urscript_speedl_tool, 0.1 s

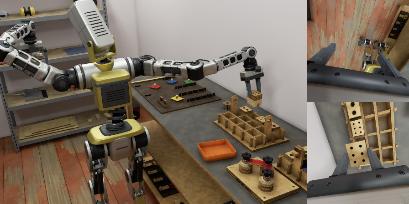R 490 661 1545, 16 97 -18, -92 8 -39, 47. L -676 492 1697, 0 100 0, 92 0 40, 110. Base. Camera 1713, -2 41 91, 100 6 0

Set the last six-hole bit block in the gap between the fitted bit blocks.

speedl(in_tool([-0.033, 0.015, 0.166, -0.04, -0.02, 0.01]), a=5) # right
rq_move(170) # right
speedl(in_tool([0.000, 0.000, 0.000, 0.00, 0.00, 0.00]), a=5) # left
rq_move(0) # left
set_base([0.000, 0.000, 0.00])
